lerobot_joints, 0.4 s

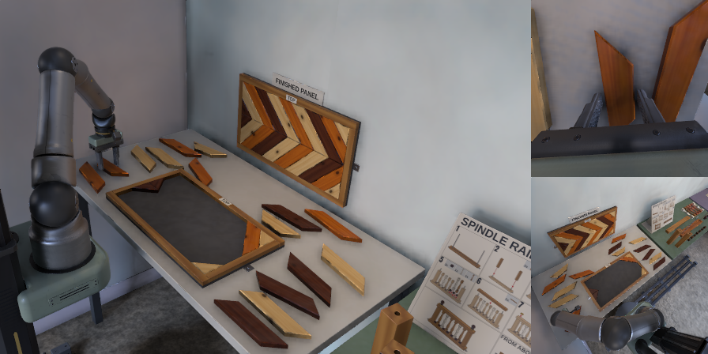R joints -59 39 -12 97 11 46 127, 390 420 15, 0 0 -100, -100 -8 0, 53. Torso joints 450. Base. Camera -322 -1102 888, 62 62 -49, 73 -68 6
{"j1.pos": -59.2, "j2.pos": 39.0, "j3.pos": -12.3, "j4.pos": 96.5, "j5.pos": 10.6, "j6.pos": 45.7, "j7.pos": 127.3, "grip.pos": 48, "t1.pos": 450.3, "forward.pos": 0.0, "left.pos": 0.0, "turn_left.pos": 0.0}

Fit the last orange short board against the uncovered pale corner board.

{"j1.pos": -59.1, "j2.pos": 39.6, "j3.pos": -12.2, "j4.pos": 96.7, "j5.pos": 10.8, "j6.pos": 44.9, "j7.pos": 127.2, "grip.pos": 48, "t1.pos": 450.3, "forward.pos": 0.0, "left.pos": 0.0, "turn_left.pos": 0.0}
